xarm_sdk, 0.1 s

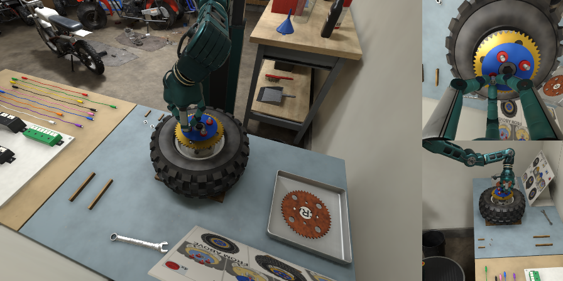R 597 30 223, 0 0 -100, 30 95 0, 12, tips 0 -14 152, 13 8 153, -12 7 152. Base. Camera 961 175 615, -63 -13 -77, -22 98 1
arm.set_servo_cartesian([597.0, 29.7, 222.8, 179.8, 0.1, 162.4])
arm.set_gripper_position(67)
arm.move_thumb(0.0, -13.8, 151.9)
arm.move_index(13.0, 7.5, 152.9)
arm.move_middle(-11.7, 6.8, 152.1)
base.move(0.0, 0.0, 0.0)

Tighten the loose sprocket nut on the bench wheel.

arm.set_servo_cartesian([596.3, 29.6, 221.4, 179.8, 0.1, 187.8])
arm.set_gripper_position(93)
arm.move_thumb(0.0, -17.3, 151.9)
arm.move_index(15.0, 8.5, 151.8)
arm.move_middle(-15.3, 8.8, 152.1)
